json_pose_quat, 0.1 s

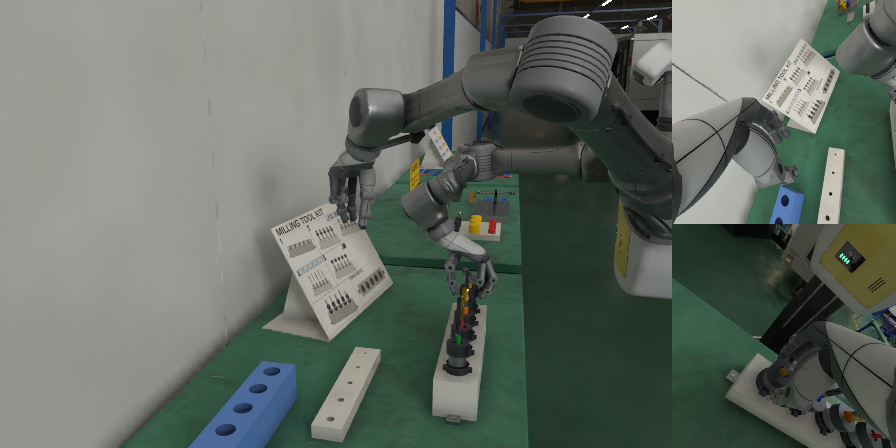R 435 -10 127, 0 1 -100, -99 -13 0, 41, tips 14 22 134, 26 80 135, 7 79 135, -11 44 71. L 611 259 352, 0 0 -100, -73 68 0, 45, tips 14 -20 134, 26 -81 136, 7 -81 135, -11 -43 71. Base. Camera 239 1289 627, 36 -90 -25, -93 -37 -2
{"right": {"position": [0.435, -0.010, 0.127], "rotation": [0.004, -0.750, 0.661, 0.002], "gripper": 0.041, "thumb": [0.014, 0.022, 0.134], "index": [0.026, 0.080, 0.135], "middle": [0.007, 0.079, 0.135], "ring": [-0.011, 0.044, 0.071]}, "left": {"position": [0.611, 0.259, 0.352], "rotation": [0.001, 0.400, -0.917, -0.002], "gripper": 0.045, "thumb": [0.014, -0.020, 0.134], "index": [0.026, -0.081, 0.136], "middle": [0.007, -0.081, 0.135], "ring": [-0.011, -0.043, 0.071]}, "base": [0.000, 0.000, 0.000]}

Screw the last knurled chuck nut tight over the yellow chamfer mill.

{"right": {"position": [0.434, -0.010, 0.128], "rotation": [-0.002, -0.802, 0.597, -0.001], "gripper": 0.034, "thumb": [0.015, 0.026, 0.134], "index": [0.026, 0.076, 0.135], "middle": [0.007, 0.075, 0.135], "ring": [-0.011, 0.044, 0.072]}, "left": {"position": [0.610, 0.259, 0.353], "thumb": [0.013, -0.020, 0.134], "index": [0.025, -0.082, 0.136], "middle": [0.007, -0.081, 0.136]}}
